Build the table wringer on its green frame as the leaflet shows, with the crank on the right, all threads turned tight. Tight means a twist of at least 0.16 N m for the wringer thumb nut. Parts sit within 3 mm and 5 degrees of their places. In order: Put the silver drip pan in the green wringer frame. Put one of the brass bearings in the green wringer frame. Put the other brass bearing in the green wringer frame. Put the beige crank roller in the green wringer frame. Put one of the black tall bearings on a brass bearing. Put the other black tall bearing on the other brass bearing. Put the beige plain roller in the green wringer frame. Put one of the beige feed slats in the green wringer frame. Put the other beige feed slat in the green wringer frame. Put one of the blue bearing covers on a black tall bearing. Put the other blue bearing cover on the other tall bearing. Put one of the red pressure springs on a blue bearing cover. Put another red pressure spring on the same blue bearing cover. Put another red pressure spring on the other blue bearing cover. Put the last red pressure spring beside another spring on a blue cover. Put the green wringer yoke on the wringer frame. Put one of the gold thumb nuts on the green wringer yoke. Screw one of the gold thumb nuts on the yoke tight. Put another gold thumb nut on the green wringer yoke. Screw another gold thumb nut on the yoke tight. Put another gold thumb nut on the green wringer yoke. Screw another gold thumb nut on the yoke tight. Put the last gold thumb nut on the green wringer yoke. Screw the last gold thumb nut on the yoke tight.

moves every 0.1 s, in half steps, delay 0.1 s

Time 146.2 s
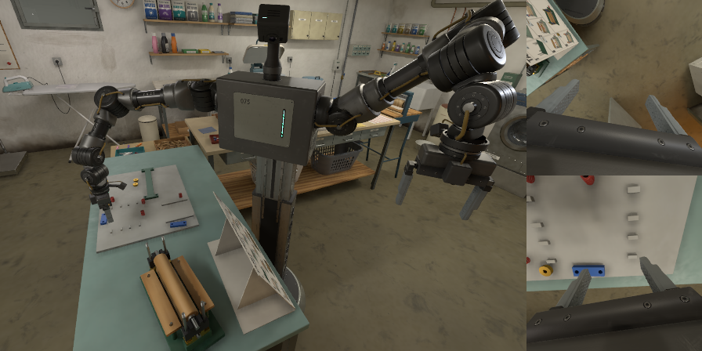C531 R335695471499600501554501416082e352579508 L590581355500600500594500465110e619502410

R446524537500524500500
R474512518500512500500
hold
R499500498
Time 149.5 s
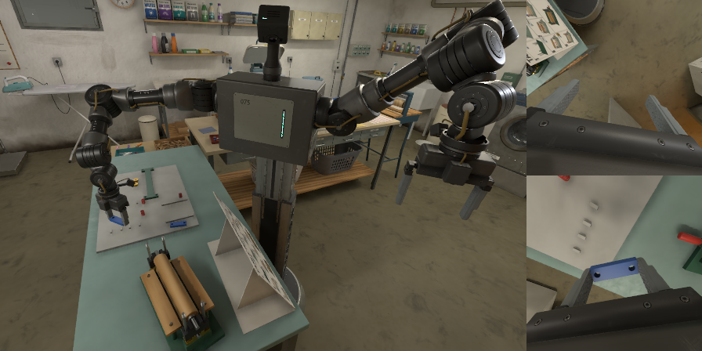C531 R364680445499600500594501467071e352574494 L590581355500600500594500465110e619502410

R602450415500442500500
R601452418500442500500
R601450418499442498500e536474389
R603450417501440498500
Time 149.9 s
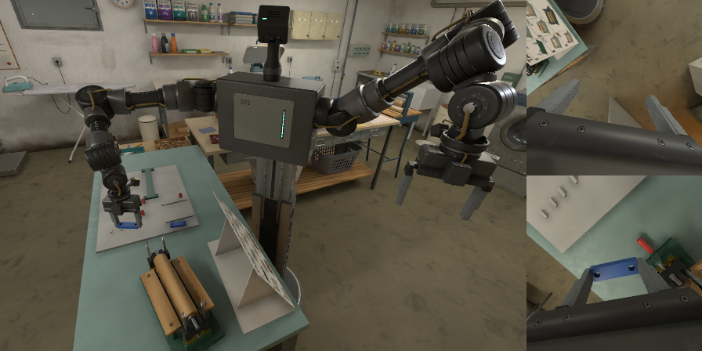C531 R384670428499600500600501507071e355571476 L590581354500600500594500465110e619502410

R603452417500442500500
R601460418500442500500
R596470421500446500500
R575482438500456500500e556482421
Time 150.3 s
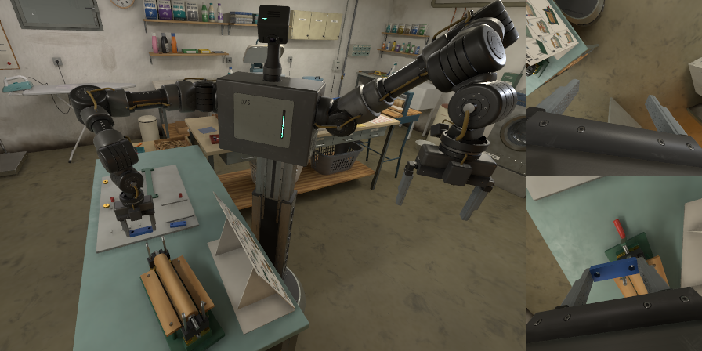C531 R403662412500600500589500545071e365566454 L590581354500600500594500465110e619502410

R556490456500468500500
R527496479499484498500
R510498493499494498500
hold
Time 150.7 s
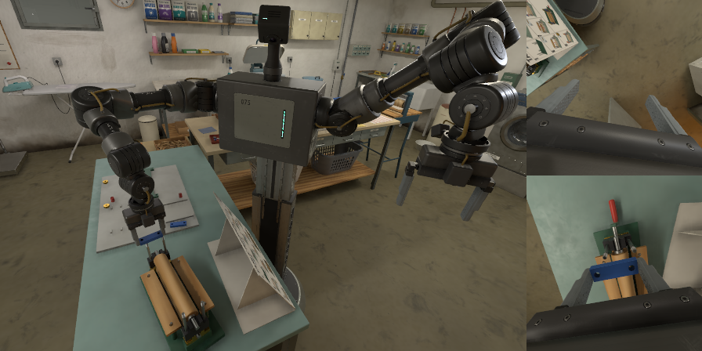C531 R413660404500600500579500561071e374563441 L590581354500600500594500465110e619502410

hold
hold
R501502516
R503508530
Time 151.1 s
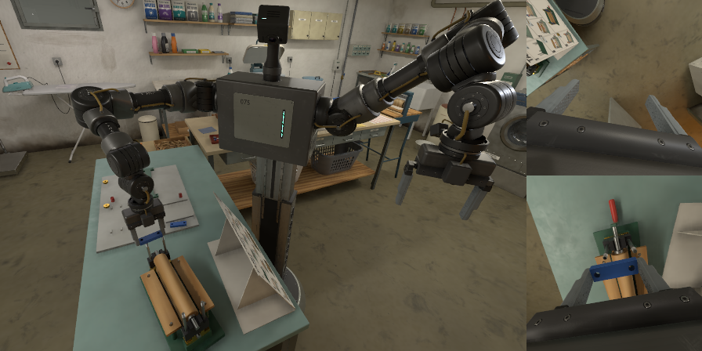C531 R413660404500600500579500561071e374563442 L590581354500600500594500465110e619502410

R501520531
R501530516
R499532504
R500524500
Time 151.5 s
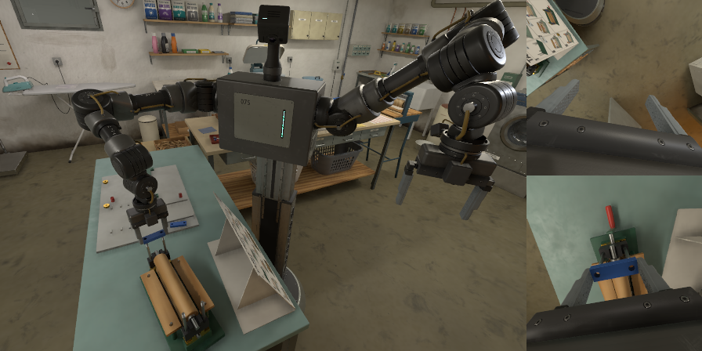C531 R413664409500600500579500561071e372566443 L590581355500600500594500465110e619502410

R502514499
R500512500499500498500
hold
hold
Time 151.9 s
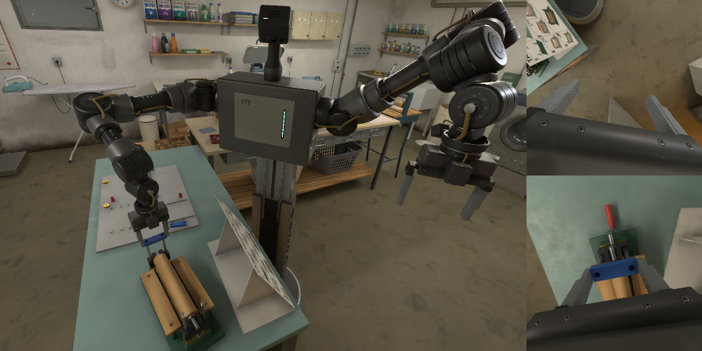C531 R414666409500600500579500561071e372568443 L590581355500600500594500465110e619502410

hold
hold
R501520502
R499542502
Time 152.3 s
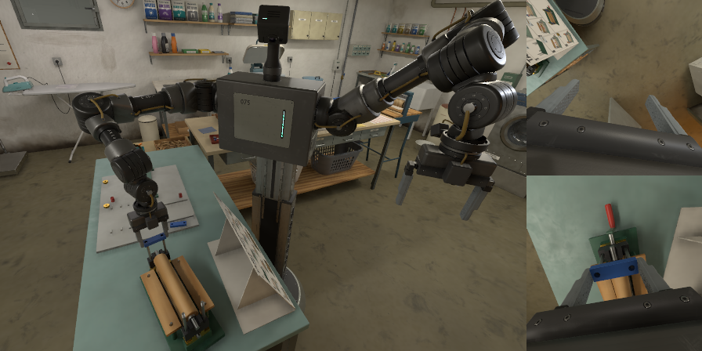C531 R413667409501600499579500561071e372569444 L590581354500600500594500465110e619502410

R499562502
R496564501e510540493
R499556502e510534493
R499536502e508520493
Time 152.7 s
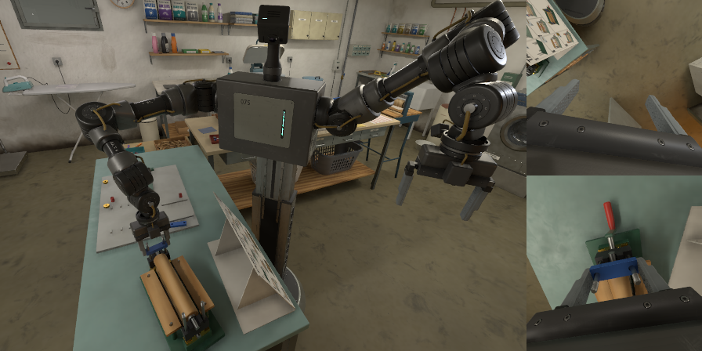C531 R413678408501600499579499562071e373575443 L590581354500600500594500465110e619502410

R499518502e505512496
hold
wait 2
R499500502500500500510
R499500502500500500509
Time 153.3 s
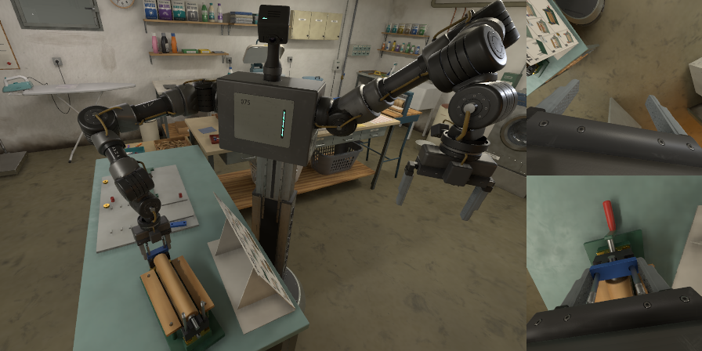C531 R413681408501600499579500561071e374578442 L590581354500600500594500465110e619502410

hold
hold
hold
hold
hold
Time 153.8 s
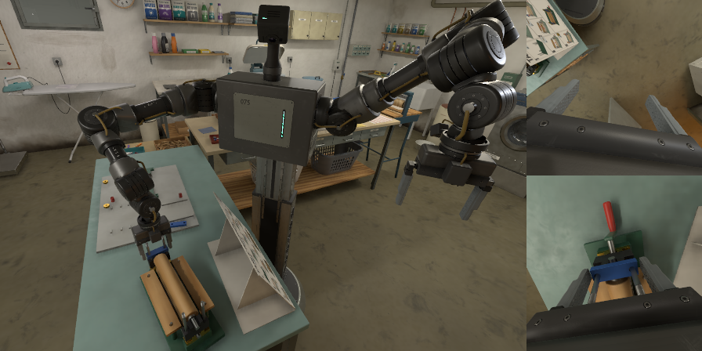C531 R413682409501600499579500561080e374578442 L590581354500600500594500465110e619502410

hold
hold
R500474500
R500446500
R500416500
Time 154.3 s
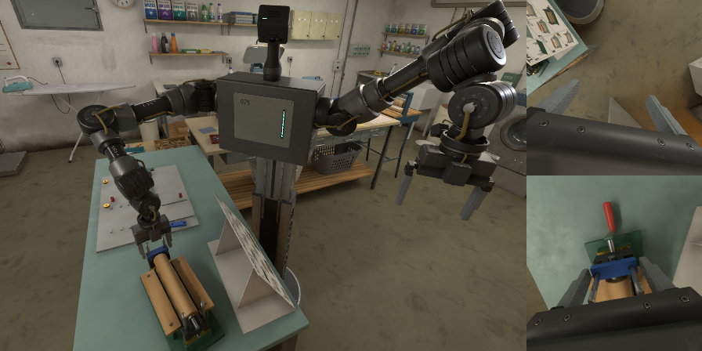C531 R413679409501600499579500561080e374578442 L590581354500600500594500465110e619502410

R501406502500498500460
R501416510500496500460
R501444525502490501460
R502476549502476501468e485478519
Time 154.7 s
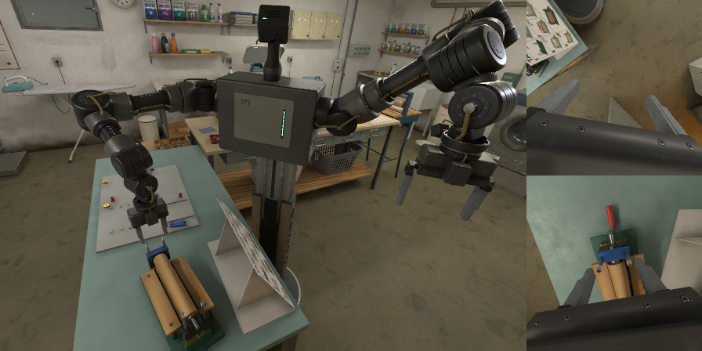C531 R413662410501600499578500563059e371567445 L590581354500600500594500465110e619502410

R503502572502462499500e483494526
R505534594500454500500
R506556605500450500500
R506572611500448500500
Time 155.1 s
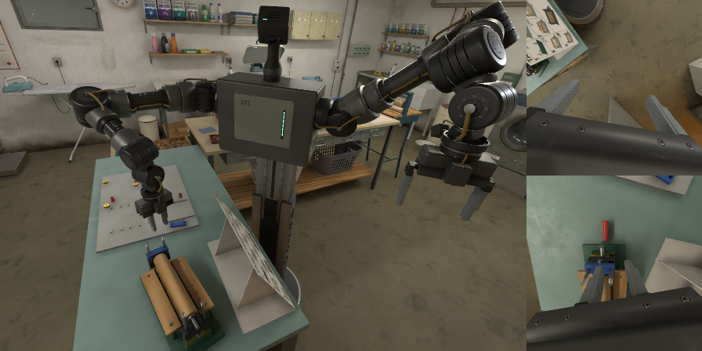C531 R414664424500600499560500580034e368566450 L590581354500600500594500465110e619503410

R505576609502448499500
R507578608500448500500
R509576606500448500500e485570546
R507576608500448500500e487570554
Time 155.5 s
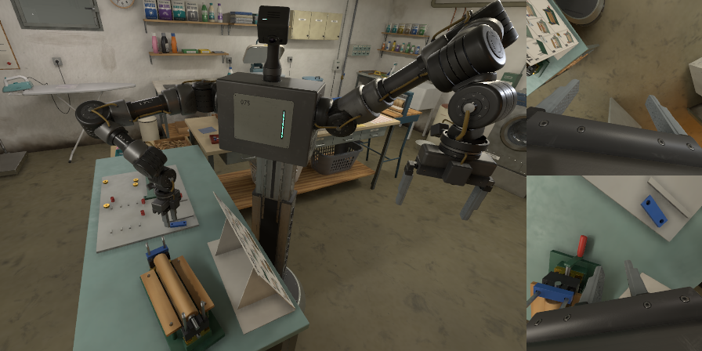C531 R416679446500600500528500596034e364579458 L590581354500600500594500465110e619502410

R507574608500448500500e486580573
R505574607500450500500e484586594
R504566597500454500500
R502554577500462500500
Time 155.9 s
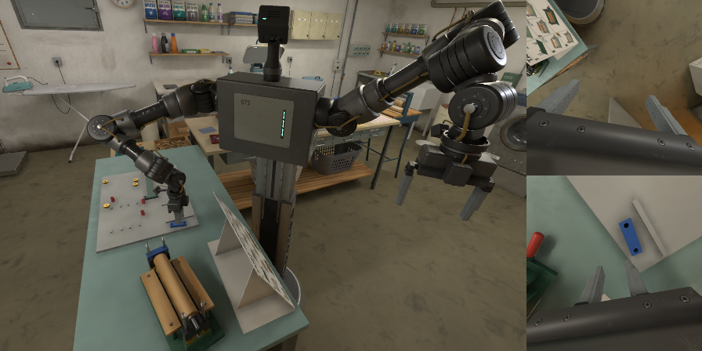C531 R417692464500600500497500600034e361594471 L590581354500600500594500465110e619502410

R503536551500474500500
R502518527500486500500
R502506508
hold
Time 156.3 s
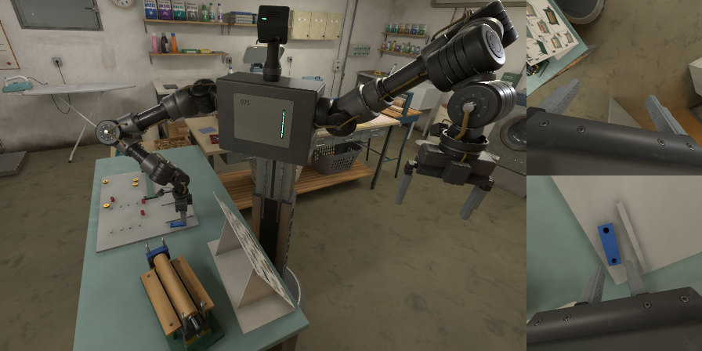C531 R417701476500600501477499597034e360602482 L590581355500600500594500465110e619502410

hold
hold
R500518500
R502536501
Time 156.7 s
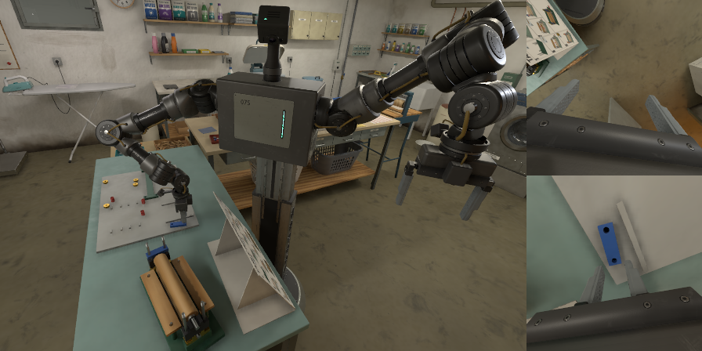C531 R418701476500600500477499597034e360602483 L590581354500600500594500465110e619502410

R502542501500498500500
R500534500
R500520500
hold
